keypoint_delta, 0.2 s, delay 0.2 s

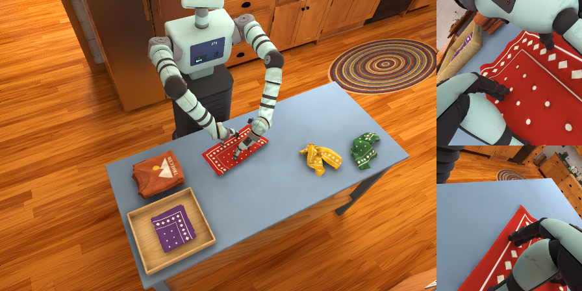R 92 1245 889, 1 100 1, 77 -1 64, 81, tips 13 -10 103, 18 86 105, 3 88 105. L 157 1244 811, -1 100 -1, 77 1 64, 81, tips 12 9 104, 18 -89 104, 3 -88 105. Base. Camera 2098, 2 82 57, 100 -3 0

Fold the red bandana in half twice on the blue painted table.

R500504500t500500500i500502500m500500500 L500505500t500500500i500500500m500500500
